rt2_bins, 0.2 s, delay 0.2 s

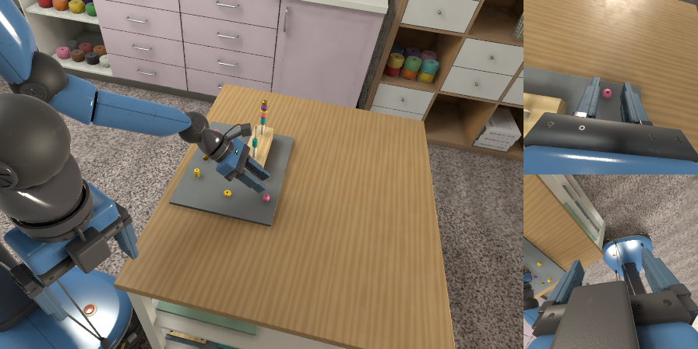R 533 106 344, 0 0 -100, 0 -100 0, 94. L 466 572 81, 71 33 -62, 43 -90 0, 34. Base. Camera 809 43 771, -37 58 -73, 80 60 7

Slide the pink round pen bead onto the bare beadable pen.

0 128 128 128 128 128 128 0 128 128 128 128 128 128 162 128 128 128
